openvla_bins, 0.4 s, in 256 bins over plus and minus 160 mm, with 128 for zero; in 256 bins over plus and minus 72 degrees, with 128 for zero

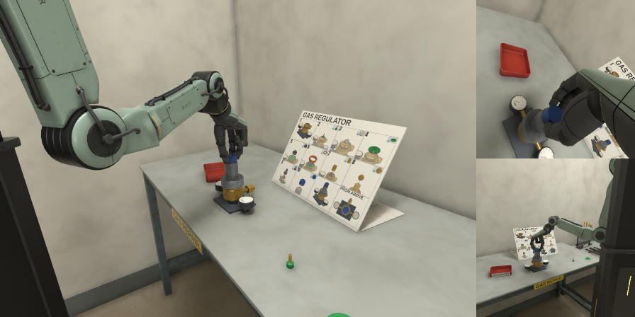R -25 -7 888, 6 95 30, 47 -30 83, 31, tips 20 32 148, 30 82 149, 8 82 148, -14 49 76. Base. Camera 1235, -6 -95 -31

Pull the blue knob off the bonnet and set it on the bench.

128 120 125 128 128 128 36 128 130 128 128 125 128 128 125 128 128 129 125 128 128 128
